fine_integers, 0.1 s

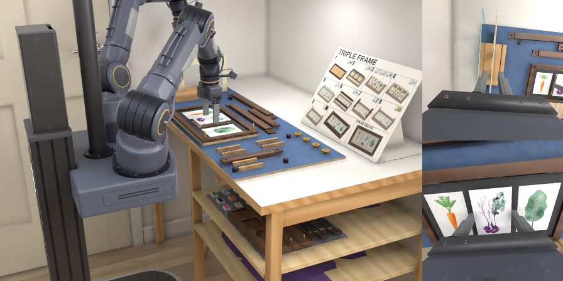R 417 211 42, 0 0 -100, 0 -100 0, 84. L 486 592 226, 24 0 -97, 1 -100 0, 24. Camera -257 -1450 653, 35 86 -37, 92 -38 -3
41694,21149,4214,31368,39,-18,8399,48604,59164,22592,-31164,-99,-3868,2360

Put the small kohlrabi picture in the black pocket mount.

41581,21144,3681,31369,40,-18,7418,48608,59160,22587,-31164,-98,-3866,2360
